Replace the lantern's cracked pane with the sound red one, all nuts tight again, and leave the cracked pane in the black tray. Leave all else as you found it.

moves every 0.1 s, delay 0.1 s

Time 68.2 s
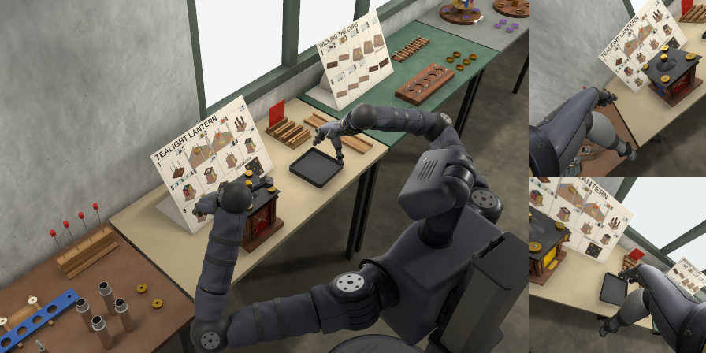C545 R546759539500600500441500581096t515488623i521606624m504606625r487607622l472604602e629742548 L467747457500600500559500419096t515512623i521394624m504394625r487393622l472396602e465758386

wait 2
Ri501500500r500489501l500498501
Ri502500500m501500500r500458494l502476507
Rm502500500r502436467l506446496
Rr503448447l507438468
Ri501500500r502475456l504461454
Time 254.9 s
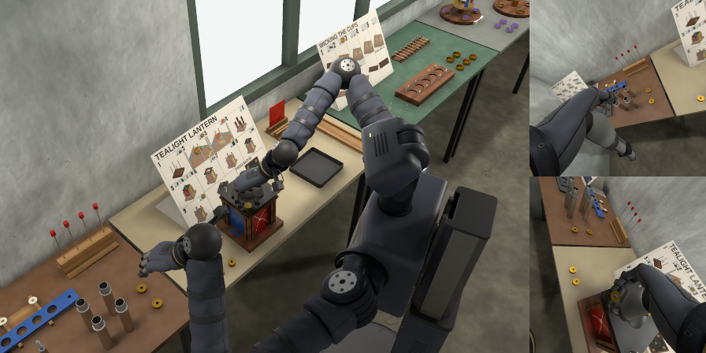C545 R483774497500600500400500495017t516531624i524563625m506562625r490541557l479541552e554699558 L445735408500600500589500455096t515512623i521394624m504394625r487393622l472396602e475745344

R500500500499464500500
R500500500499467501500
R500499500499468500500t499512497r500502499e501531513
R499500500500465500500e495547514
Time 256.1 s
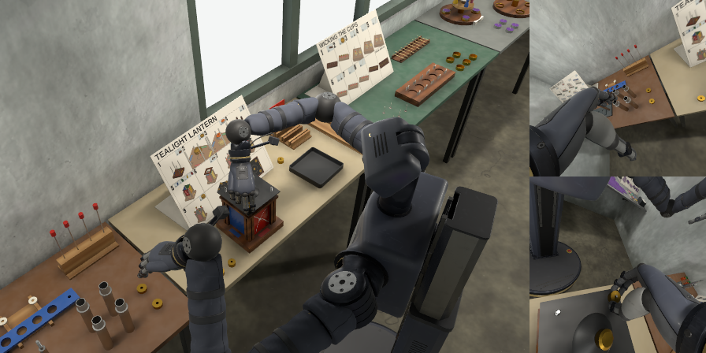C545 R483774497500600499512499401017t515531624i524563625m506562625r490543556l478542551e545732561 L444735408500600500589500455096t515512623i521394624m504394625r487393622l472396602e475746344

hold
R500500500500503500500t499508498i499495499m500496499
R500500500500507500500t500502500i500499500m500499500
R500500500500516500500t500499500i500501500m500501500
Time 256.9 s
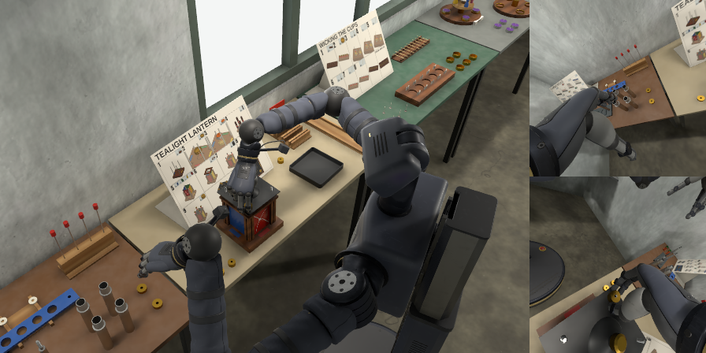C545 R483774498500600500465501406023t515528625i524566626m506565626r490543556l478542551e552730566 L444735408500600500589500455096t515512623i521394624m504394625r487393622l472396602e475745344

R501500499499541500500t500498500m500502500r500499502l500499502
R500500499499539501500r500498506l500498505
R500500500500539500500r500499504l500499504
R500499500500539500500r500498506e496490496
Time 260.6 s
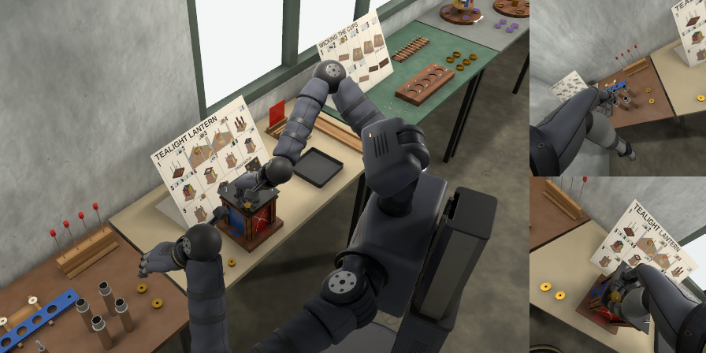C545 R483774497501600500418501557016t516531625i524561625m506562625r490540559l479540554e543694547 L445735408500600500589500455096t515512623i521394624m504394625r487393622l472396602e475746344

R500500502499452501500m499493497r500501498l500501498e533515531
R500500502499457500500e527507520
R500500501499461500500
R500500501499464500500t498514496i498493498r499501499
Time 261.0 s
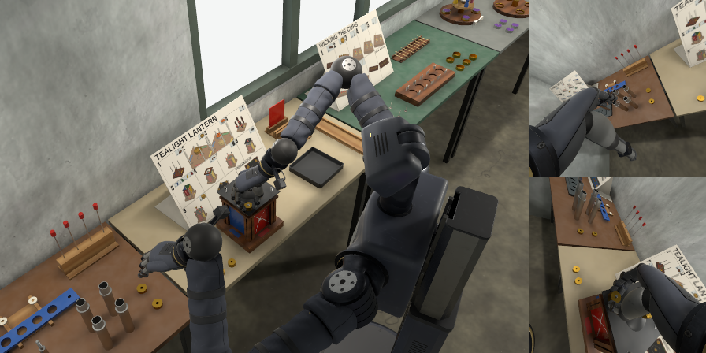C545 R483774497501600500401501488016t517531624i524561625m506563625r490541557l478541552e556699559 L445735408500600500589500455096t515512623i521394624m504394625r487393622l472396602e475745344

R499500502499466500500
R499499501499467501500e502532514
R499499501499465500500e496548515
R499500501499463500500e490555511
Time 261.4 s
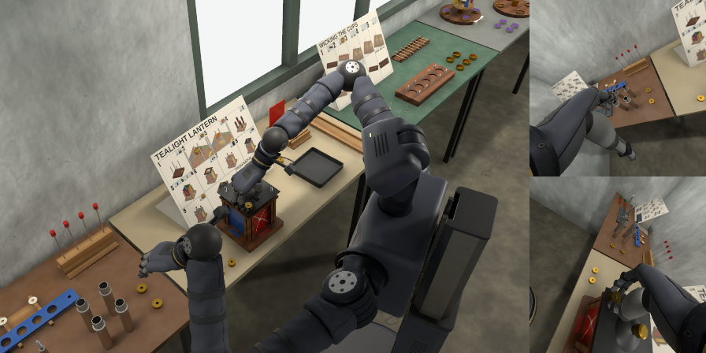C545 R484774497500600501420500440016t516531624i524561625m506562625r490542556l478542551e560707565 L445735408500600500589500455096t515512623i521394624m504394625r487393622l472396602e475745344

R499500502499460500500e483554503
R499500502500454499500
R499500501500452499500
R499500500499459500500
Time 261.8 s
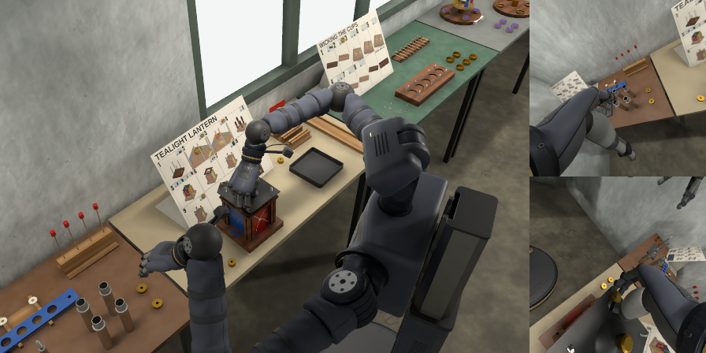C545 R484774497500600501469501405016t516531624i524562626m506563625r490542556l478542551e553728566 L445734408500600500589500455096t515512623i521394624m504394625r487393622l472396602e475745344

R499499500499471500500
R499499500500485499500
hold
Rt497513496r500501499
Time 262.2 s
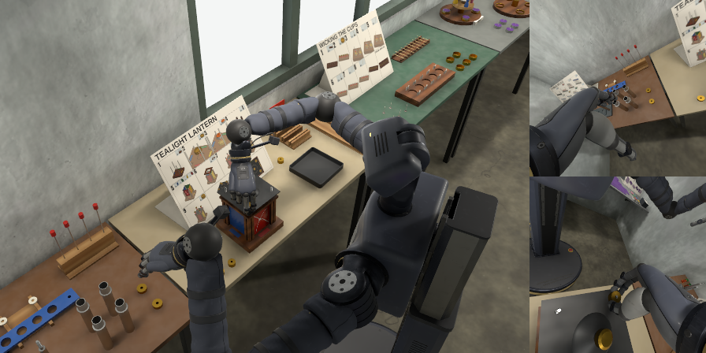C545 R484774498499600500512500401016t516531624i524561626m506563625r490542556l478542551e544732561 L445735408500600500589500455096t515512623i521394624m504394625r487393622l472396602e475745344

hold
Rt498509498i499495499m500495499r500501500
R499500500500504500500t500502500i500499500m500499500r500499500
R499500500500509500500t501499500i500501500m500501500
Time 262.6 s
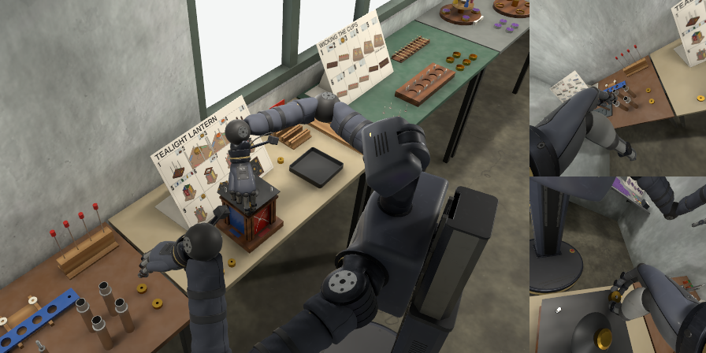C545 R484774498500600500514500401016t515531625i524561626m506563625r490543556l478542551e544732561 L445735408500600500589500455096t515512623i521394624m504394625r487393622l472396602e475745344

R499500500500519500500t501498500i500503500m500503500
R499500500500530499500t500497499i500504499m500503499
R500500501500541499500t500496500i500504500m500504500e527487515
R501500500500547500500t500497500i500503500m500502500e528477513
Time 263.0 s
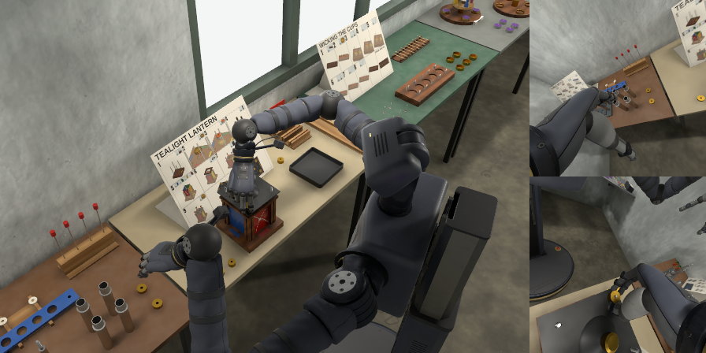C545 R483774497500600500493500400021t516529625i524564626m506565626r490542556l478542551e549731564 L444735408500600500589500455096t515512623i521394624m504394625r487393622l472396602e475745344

R501499500500544501500i500503500r500500501e523472508
R501499499499540501500i500501500r500499504l500499501
R500500499499539500500t499500500r500499503l501498505
R500500500500539500500m501500500r500499506l500499504
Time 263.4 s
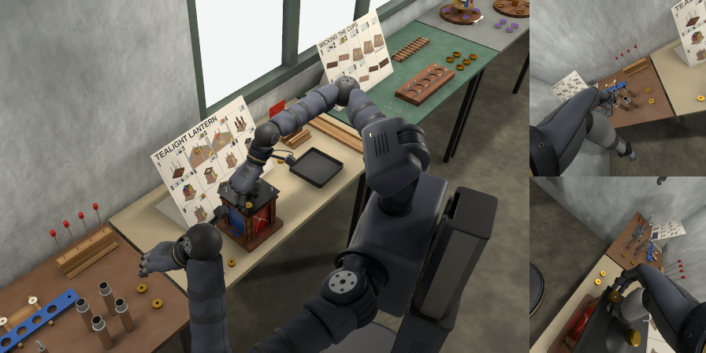C545 R483774498500600500429500429027t516526625i524568625m506568626r490541557l478541551e559721568 L445734408500600500589500455096t515512623i521394624m504394625r487393622l472396602e475745344

R500500500500538500500l500499503e495493496
R500500500500540500500l500500502
R500500500500544500500r500500502
R499499500500547500500r500500502l501500502
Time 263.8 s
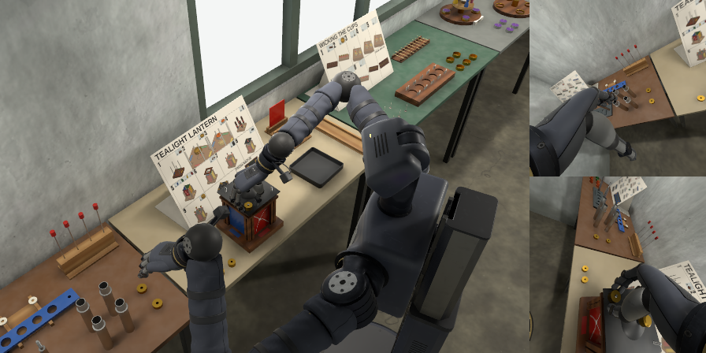C545 R484774498500600500402500479027t515525625i524568626m507568626r490540563l478540556e557717566 L445735408500600500589500455096t515512623i521394624m504394625r487393622l472396602e475746344

R499499499500551500500r500500502
R500500499501553499500r500500502l500500502e458486466
R500500500501554499500l500500502
R500500500501554499500e462487459
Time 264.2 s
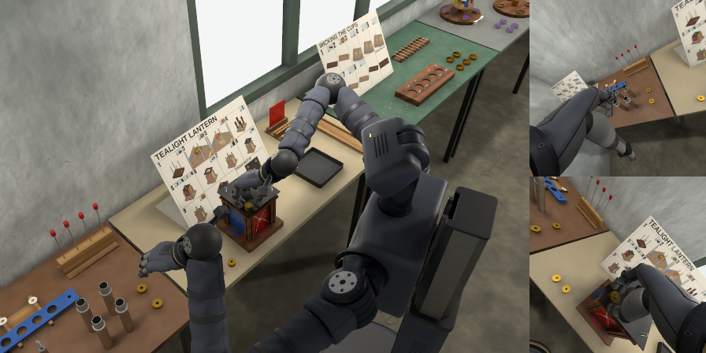C545 R483774497500600499414500551027t515525625i524568626m507568626r490540565l479540558e543712556 L445735408500600500589500455096t515512623i521394624m504394625r487393622l472396602e475746344

R500500499501554499500e470472454
R500500500501555499500e476471453
R501499500501555499500e480482460
R501500500500551498500e486483463
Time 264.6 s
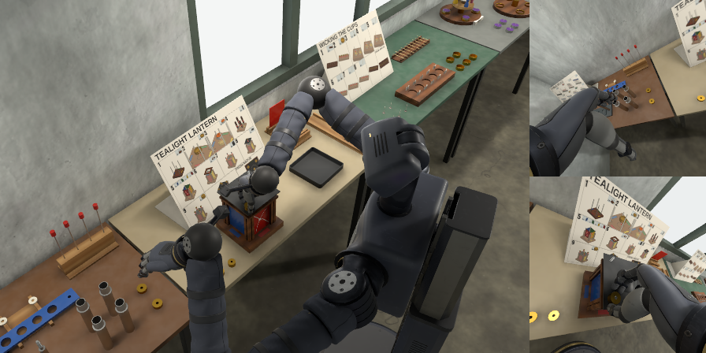C545 R483774498499600499467500594027t515525625i524568626m507568626r490540566l478540559e530703538 L444735408500600500589500455096t515512623i521394624m504394625r487393622l472396602e475746344

R500500500500541499500e491486471
R500499500500529500500
R501499500500514500500
hold
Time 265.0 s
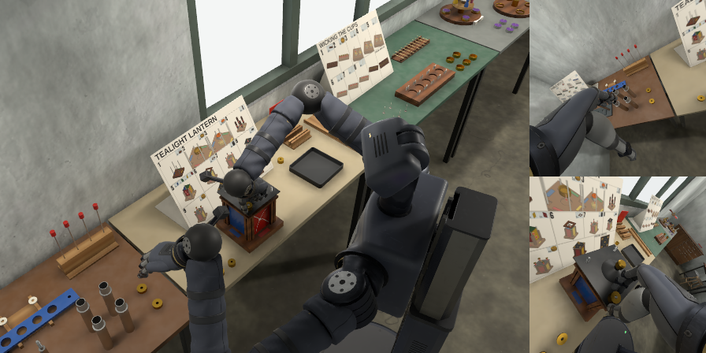C545 R483774497500600500537500593027t515525625i524568626m507568626r490540566l478540559e525698527 L444735408500600500589500455096t515512623i521394624m504394625r487393622l472396602e475745344

hold
hold
Rt500506500i500494500m500494500
hold
R500500500500498500500t500506500i500494500m500494500
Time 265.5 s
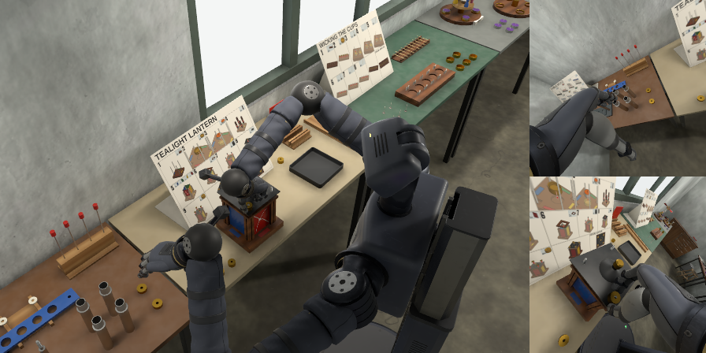C545 R483774497500600500540500592025t515526625i524567626m507567626r490540566l478540559e525699527 L445735408500600500589500455096t515512623i521394624m504394625r487393622l472396602e475745344

R500500501500497500500t500501500i500494500m500494500
R500500501500496500500t500505499i499498499m500498499
R500500500500494500500t501510497i499496498m499497498r500500499l501500499
R500500500500486500500t501516495i499495498m499496497r500500497l501500497
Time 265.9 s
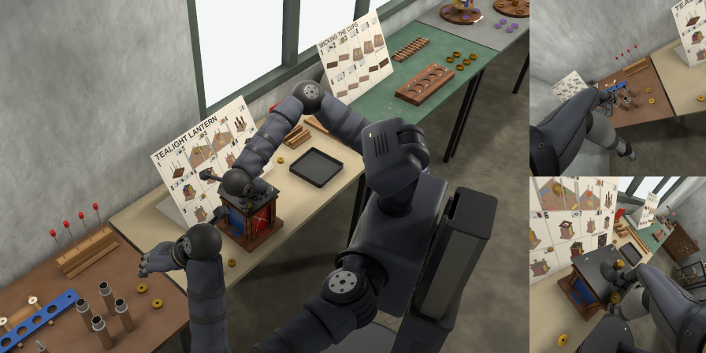C545 R483774498500600500537500593019t515527625i524561626m507561626r490540566l478540559e525699527 L445735408500600500589500455096t515512623i521394624m504394625r487393622l472396602e475745344

R500500500500477500500t501516495i499493498m500494497
R500500501500464500500r500500497e513490512
R500500501500452500500r500500497l500500498
R500499501500447500500l501500498
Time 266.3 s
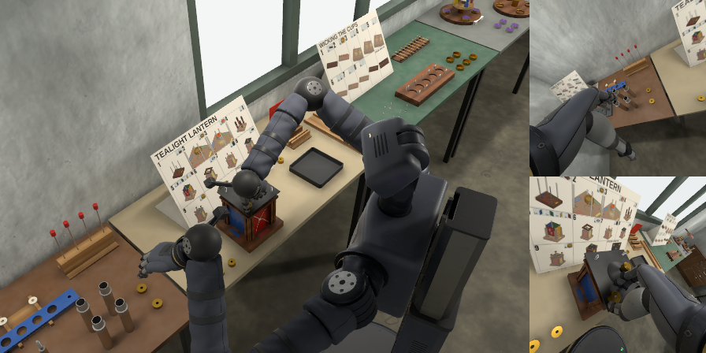C545 R483774497500600500503500600017t515530624i524562626m506561625r490540563l479540557e528696530 L444735408500600500589500455096t515512623i521394624m504394625r487393622l472396602e475746344

R500499501499446500500t500514496r500500497l501501498e527495533
R500500501499446500500r500500497l500501498
R500500501500447501500e535506541
R500500501500447501500r500501497l500500498
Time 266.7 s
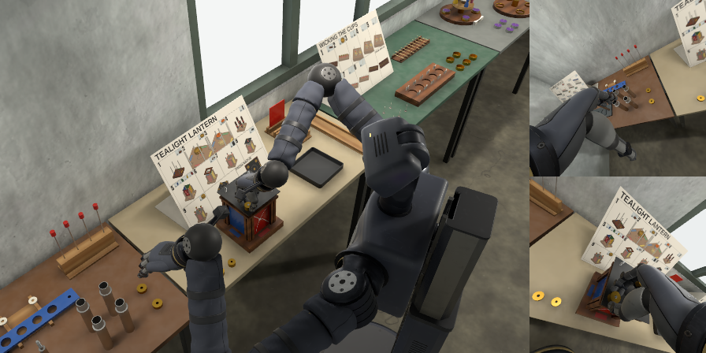C545 R483774497501600500430501571017t515530624i524562626m507561625r490540560l479540554e539695544 L445735408500600500589500455096t515512623i521394624m504394625r487393622l472396602e475745344

R500500501499447500500e538515537
R500500501499452500500l500501498
R501500501499457500500e527507520
R501500501499461500500r500501499
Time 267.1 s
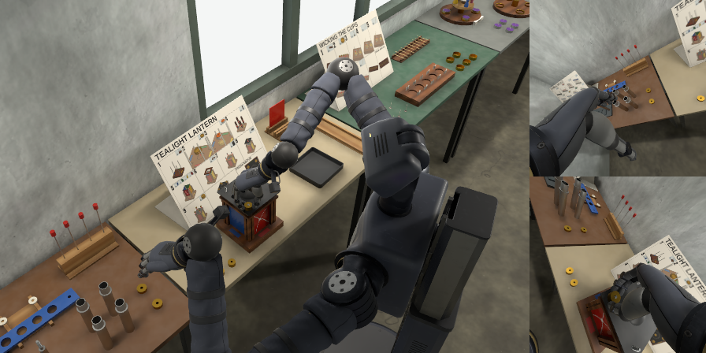C545 R483774497501600500400501503017t516530624i524562626m507561625r490541557l479541552e554700558 L445735408500600500589500455096t515512623i521394624m504394625r487393622l472396602e475746344

R500500500499464500500
R500500500499466500500
R500499500499466500500r499502499e501534514
R499499500499464500500e495549514
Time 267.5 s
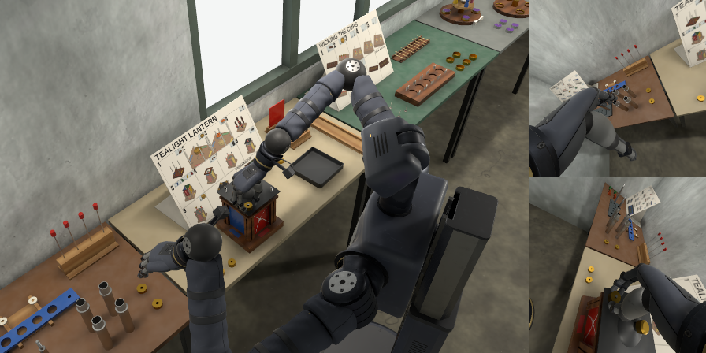C545 R483774497500600500414500450017t515531624i524562626m507562625r490542556l478542551e560705564 L445735408500600500589500455096t515512623i521394624m504394625r487393622l472396602e475745344

R500500500499462500500e489554509
R500500500500459500500e482551501
R500500501500453500500
R500500500500452500500
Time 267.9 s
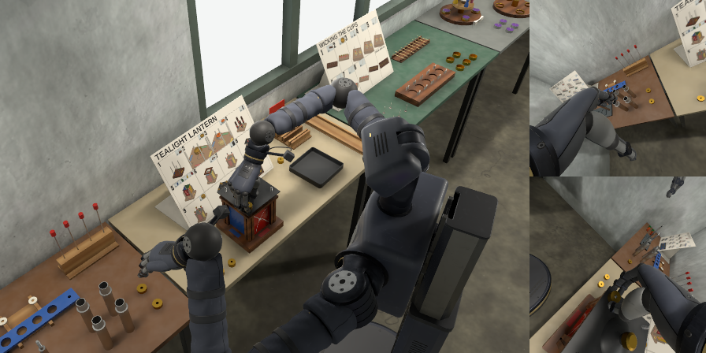C545 R483774497501600500454500411017t515530624i524562626m507562625r490543556l478542551e555726567 L445734408500600500589500455096t515512623i521394624m504394625r487393622l472396602e475745344

R500500500500460501500
R500499500500472501500
R500499500500486500500t499511497m499495498
Rt498509498i499493498m500496499
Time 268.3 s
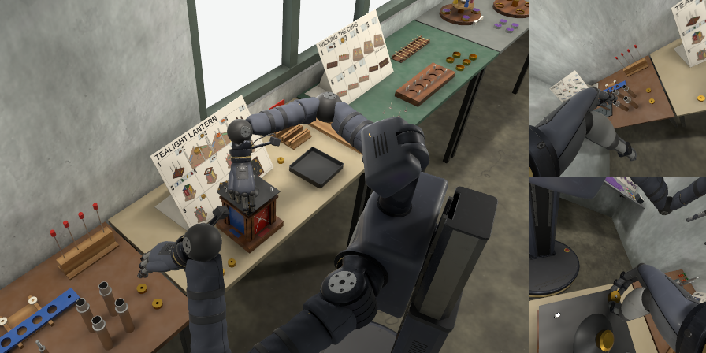C545 R483774497500600499510499401017t516531624i524562626m507562625r490543556l478542551e544733561 L444735408500600500589500455096t515512623i521394624m504394625r487393622l472396602e475745344

hold
hold
R500500500500503500500t500506499i499496499m500497499
R500500500500507500500t501501500i499500500m500499500
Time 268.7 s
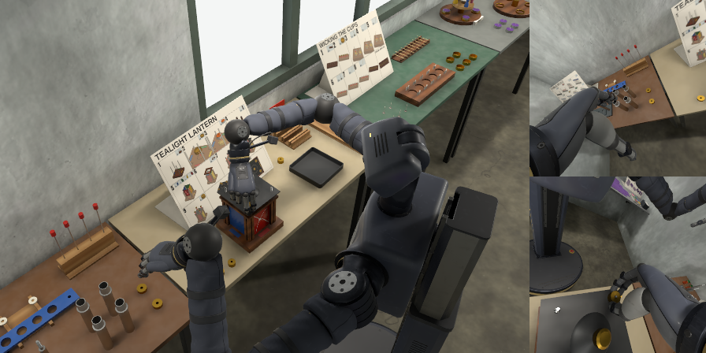C545 R483774497500600499513499401017t514530625i525562626m507562626r490543556l478542551e543733561 L445735408500600500589500455096t515512623i521394624m504394625r487393622l472396602e475745344

R500500501501517500500t501499500i500502500m499501500
R500500501501527500500t501498500i500503500m499503500e519492512
R501500501500538500500t501497500i500504500m500504500
R501500500500546500500t500496500i500504500m500504500e531482516
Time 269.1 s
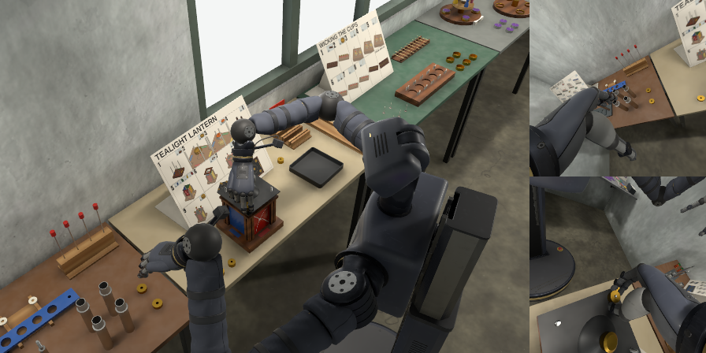C545 R483774498501600500489500401021t515528625i525564626m506564626r490543556l478542551e548732564 L444735408500600500589500455096t515512623i521394624m504394625r487393622l472396602e475745344

R501499499500546501500e525474510
R500499499500543501500t500499499r500498504l501498502
R500500499499540500500m500501499l501497503
R500500500499539500500i499500500r500498507l500499504e504475496
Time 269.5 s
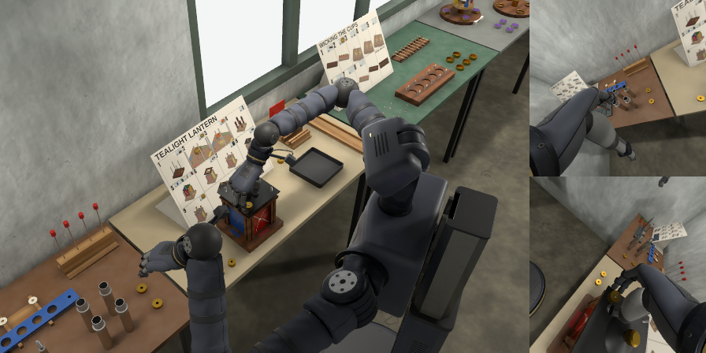C545 R483774498500600501436501423028t515525625i525568626m506568626r490543556l478542551e558722568 L445734408500600500589500455096t515512623i521394624m504394625r487393622l472396602e475745344

R500500500500539500500l500499503
R500499500500540500500r500500503
R500500499500543500500r500500502l500500502e480484485
R500500500500547500500r500500502l501500502
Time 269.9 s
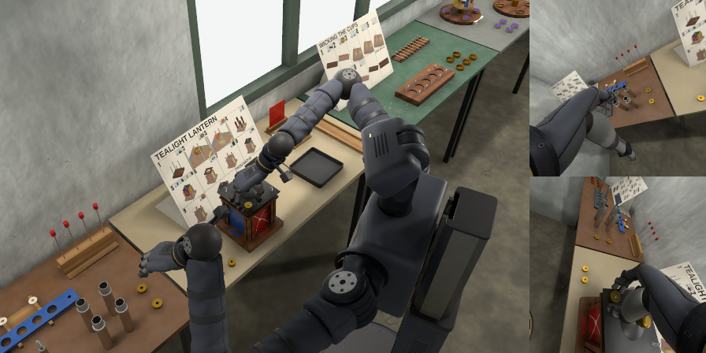C545 R483774498500600500402500478028t515525624i524568626m506568625r490541563l478539556e558714566 L445735408500600500589500455096t515512623i521394624m504394625r487393622l472396602e475746344

R499500500501551500500r500500502
R499500500501553499500r500500502l501500502e459485465
R500500499500554499500
R500500499500554499500l500500502e462492461
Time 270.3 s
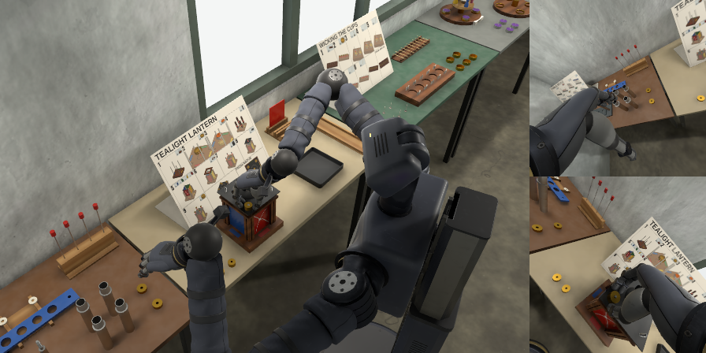C545 R483774498500600499413500549028t515525624i524568626m506568625r490541565l479539558e544707555 L445735408500600500589500455096t515512623i521394624m504394625r487393622l472396602e475746344

R500500500501554499500e466492460
R501500500501554499500e472490459
R501500499501554499500e479487461
R501500499500552498500e485484463
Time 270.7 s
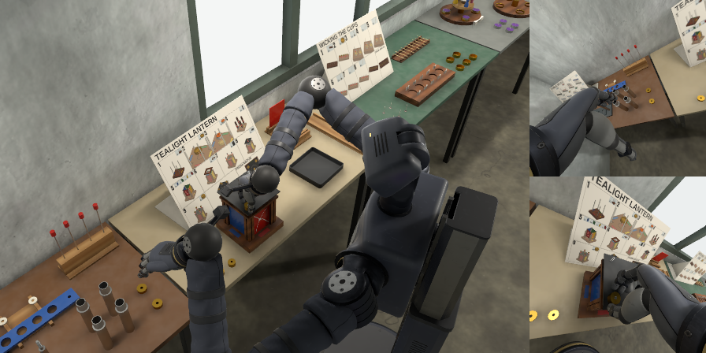C545 R483774498499600499474500597028t515525624i524568626m506568625r490541566l479539560e530703539 L445735408500600500589500455096t515512623i521394624m504394625r487393622l472396602e475745344

R501499499500543499500e490487471
R500499500500530500500e494492481
R500500500500515500500
R500500500500505499500
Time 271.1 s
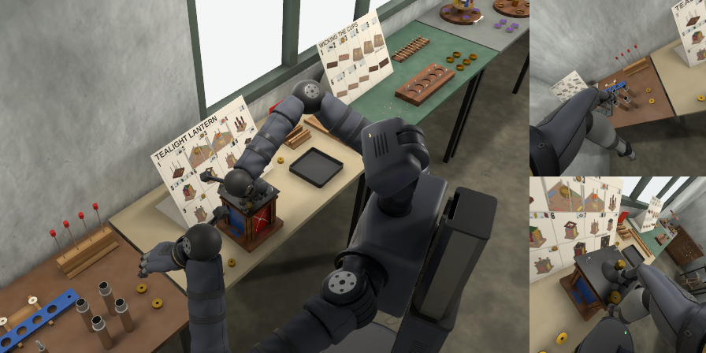C545 R483774497500600500537500593028t515525624i524568626m506568625r490541566l479539560e525698527 L444735408500600500589500455096t515512623i521394624m504394625r487393622l472396602e475745344

hold
hold
Rt500504500i500493499m500496500
R501500500499499500500
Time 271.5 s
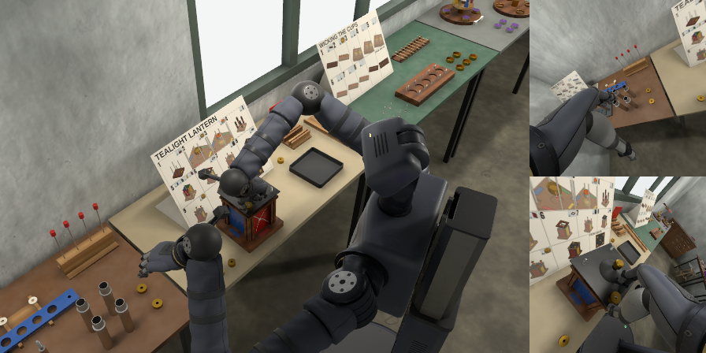C545 R483774497500600500541500591028t515525624i524568626m506568625r490541566l479539560e525698526 L445735408500600500589500455096t515512623i521394624m504394625r487393622l472396602e475745344

R501500500499498500500m500496500
R500500501500497500500t500503500i500498500m500496500
R500500500500496501500t500499500i500501500m500496500
R500500500500494501500m500496500
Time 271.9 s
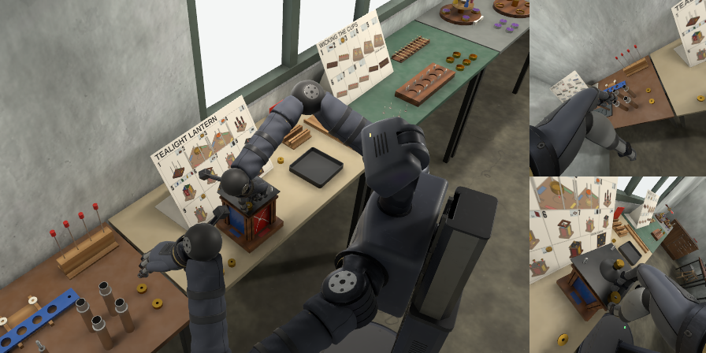C545 R483774498501600500538500592020t515528624i524562625m506564625r490541566l479539560e525698526 L445735408500600500589500455096t515512623i521394624m504394625r487393622l472396602e475745344

R500500500500486500500t500503500i500499500m500499500
R500500500500476500500t500508498i499496499m500498498r500500498l500500498e507492505
R500500500500463500500r500500497l501500497
R501500500500453500500t500506499m500497499
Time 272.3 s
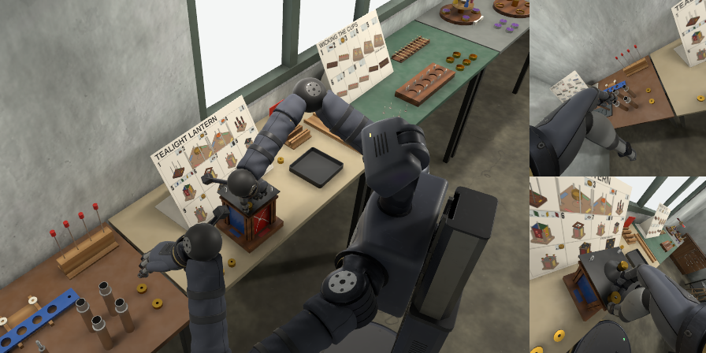C545 R483774497500600500518500598019t516528624i524562625m506562625r490541566l479539559e527696528 L444735408500600500589500455096t515512623i521394624m504394625r487393622l472396602e475745344

R501499501500447500500t499507498i500497499m500496499r500500497l501501497e523492527
R501499501500446501500t499508498i500496499r500500497
R501499501500446501500t499509498i500495499l500500498e532500537
R501499501500446500500t499511497m500495498r500500497l500500498
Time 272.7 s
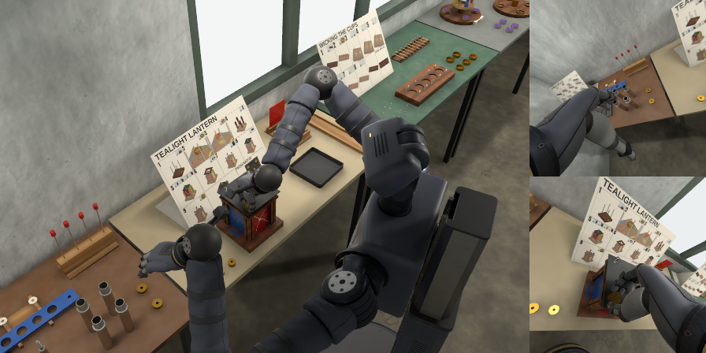C545 R483774497501600500455500589018t516529624i523561625m506562625r490540562l479539556e536693539 L444735408500600500589500455096t515512623i521394624m504394625r487393622l472396602e475745344

R501500501500446500500t499512497i499495499l500500498e538512542
R501500501499447500500t499512497m500494498r500501497l500501498
R501499501499452500500i499494498l500501498e533515531
R500500501499457501500r500501498e527507520
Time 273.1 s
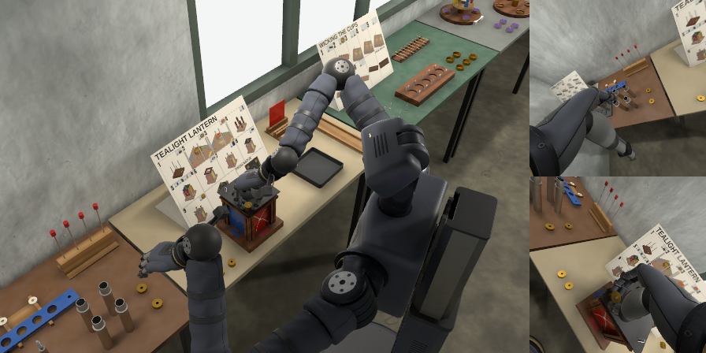C545 R483774497501600500404501530017t516530624i524561625m506562625r490540559l479540553e551698555 L444735408500600500589500455096t515512623i521394624m504394625r487393622l472396602e475746344

R500500501499460500500t498511497r500501498l500501499
R500500501499464500500
R500500501499467501500
R500499502499467501500e502532514
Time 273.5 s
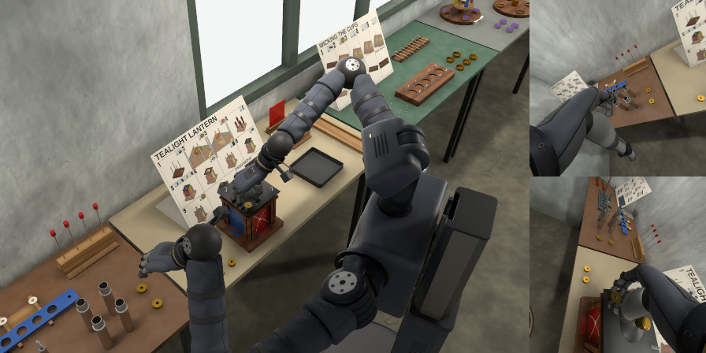C545 R483774497501600501406501467017t516530624i524561625m506562625r490542557l478541552e559702562 L445735408500600500589500455096t515512623i521394624m504394625r487393622l472396602e475746344

R499500501499465500500e496547515
R499500501499463499500e490554511
R499500502499460499500e483555503
R499500501500454500500
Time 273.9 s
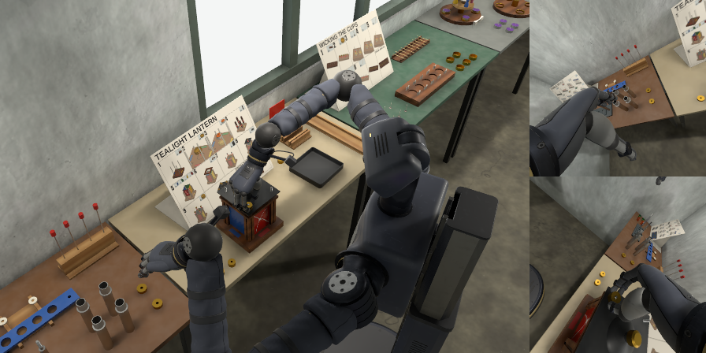C545 R483774497500600500434500425017t516530624i524561625m506562625r490542556l478541551e558719567 L445734408500600500589500455096t515512623i521394624m504394625r487393622l472396602e475745344

R500500501500451500500
R499499501499458499500
R499499501499471499500
R500500501499485500500
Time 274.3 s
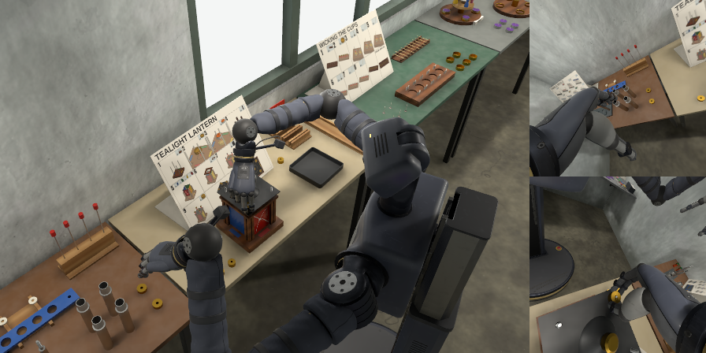C545 R483774497500600500501500400017t516530624i524561625m506562625r490542556l478541551e547732563 L445735408500600500589500455096t515512623i521394624m504394625r487393622l472396602e475746344

hold
R499499500500500499500i499495499r500501499l500501499
Rt499507498i499496499m500495498
Rt499508498
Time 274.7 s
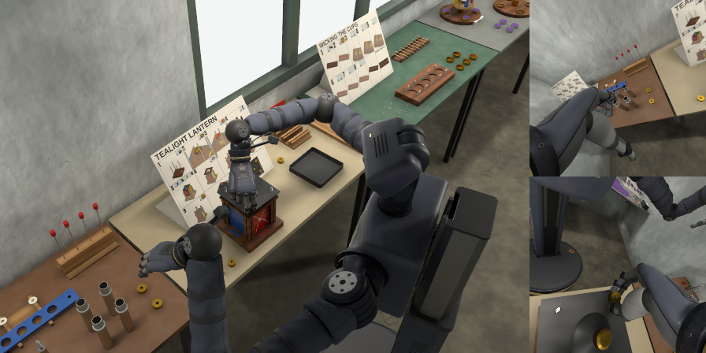C545 R484774497499600499514499401017t516530624i524561625m506562625r490542556l478541551e544733561 L445735408500600500589500455096t515512623i521394624m504394625r487393622l472396602e475746344

R500500500500501500500t499505499i499497499m500497499
R500500501500503500500t500502500i500499500m500499500
R499500501500509500500t500499500i500501500m500501500
R499500501501519500500t500498500i500503500m500502500
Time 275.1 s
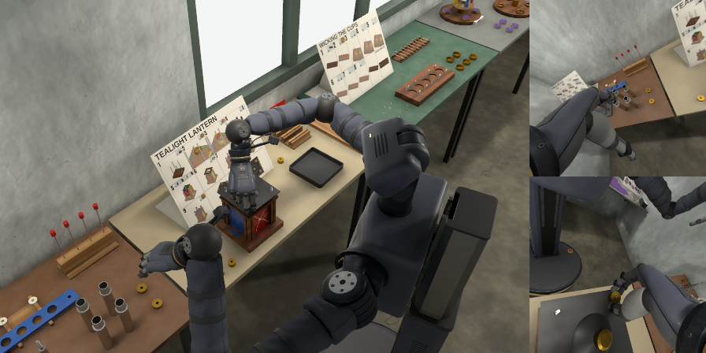C545 R484774497500600499512499401018t516529625i524561625m507563626r490543555l478542551e544733561 L445735408500600500589500455096t515512623i521394624m504394625r487393622l472396602e475746344

R500500500500529500500t500496500i500504500m500503500e521492513
R501500500500540500500m500503500
R501500500500546500500t500498500i500502500e529479514
R501499500500545500500i500502500m500502500r500499501l500499501
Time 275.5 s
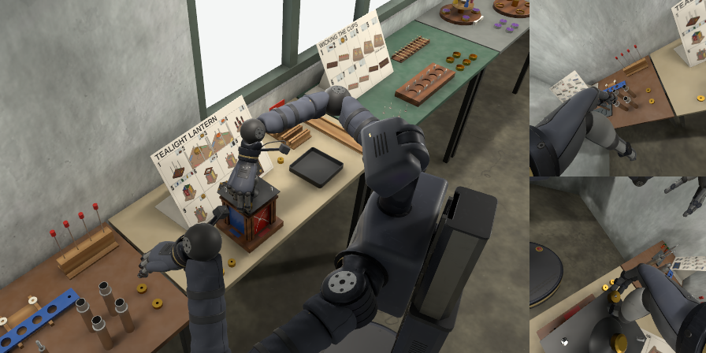C545 R483774498500600500470500405025t516526625i524566626m507566626r490543555l478542551e552730566 L444735408500600500589500455096t515512623i521394624m504394625r487393622l472396602e475746344

R500499499499541500500r500498504l501498504e515474503
R500500499499539500500r500497505
R500500500500538500500r500499506l501498506e502485498
R501500500500538500500i499500500l500499503e495497497
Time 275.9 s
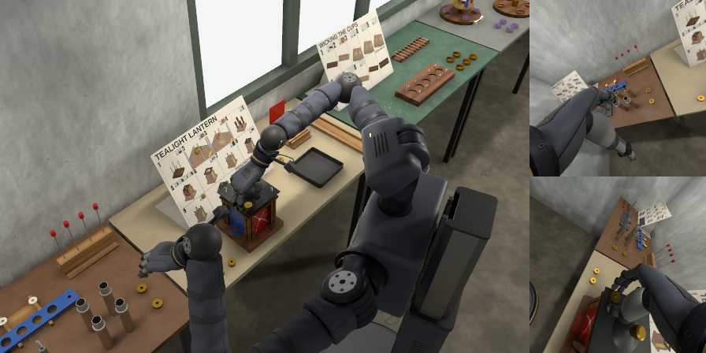C545 R483774498500600500416500446027t516526625i524567626m507568626r490540560l478540554e559719568 L445735408500600500589500455096t515512623i521394624m504394625r487393622l472396602e475745344

R500500500500541500500r500499503l500500503
R499500500500544500500r500500502l500500502
R499499499500547500500r500500502
R500500499501550500500r500500502e462484471
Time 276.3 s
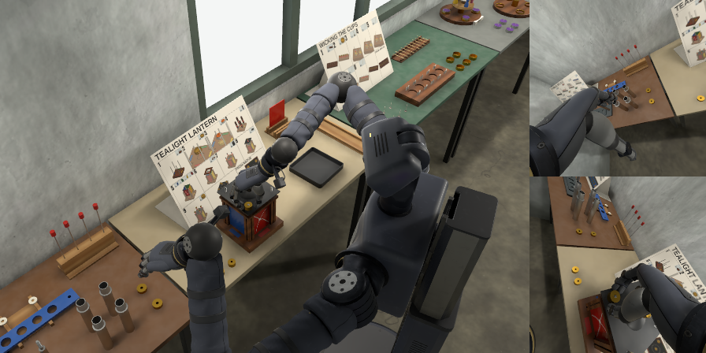C545 R483774498500600499400500505028t515525625i523568626m507568626r490540564l478540558e555716565 L445735408500600500589500455096t515512623i521394624m504394625r487393622l472396602e475745344

R500500500501553499500r500500502l501500501
R499499500501554499500
R500500499501554499500e462488460
R501501499501554499500e470470453
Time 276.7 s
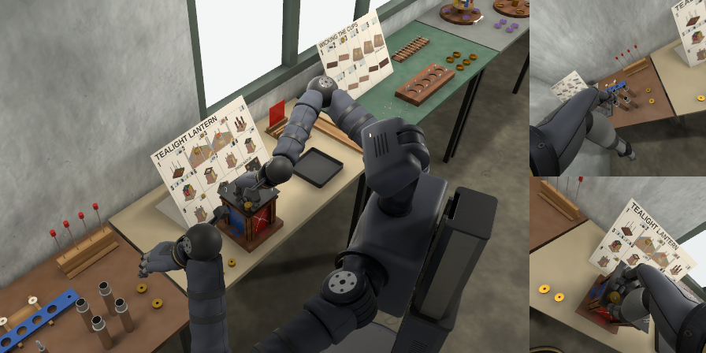C545 R483774497500600499432501574028t515525625i523567626m507568626r490540566l479539559e539712553 L445735408500600500589500455096t515512623i521394624m504394625r487393622l472396602e475745344

R501500500501555499500e477470455
R500499500501555499500e481478458
R500500500500551499500e486482463
R500499500500541499500e491487472
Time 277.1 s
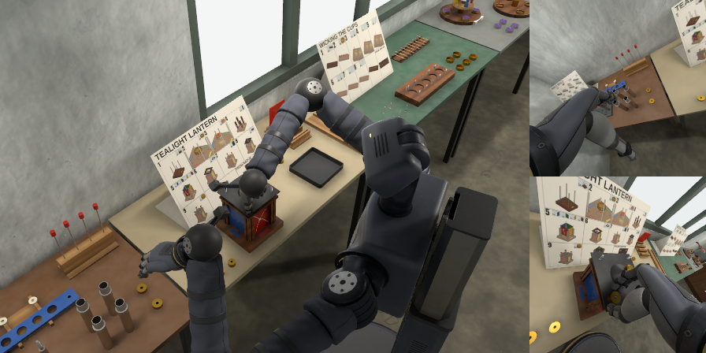C545 R483774498500600500506500600028t515525625i523567626m507568626r490540566l479539559e528701534 L445735408500600500589500455096t515512623i521394624m504394625r487393622l472396602e475745344

R500499499500529499500e495492482
R501500500500514500500
R501500500500504500500
hold
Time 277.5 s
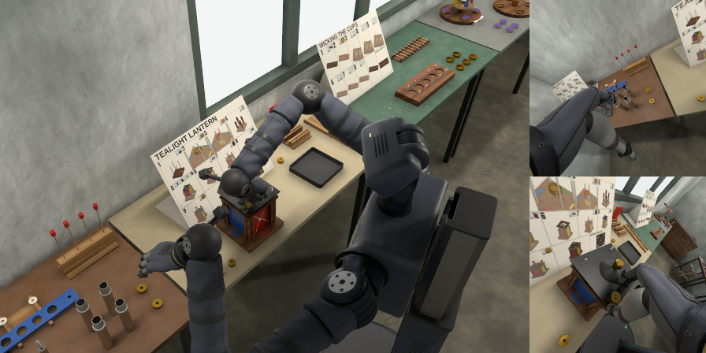C545 R483774497500600500541500591028t515525625i523567626m507568626r490540566l479539559e525697526 L444735408500600500589500455096t515512623i521394624m504394625r487393622l472396602e475745344

hold
R499499500500499500500t500506500i500494500m499494500
hold
R500500500500498500500i500494500m500493500
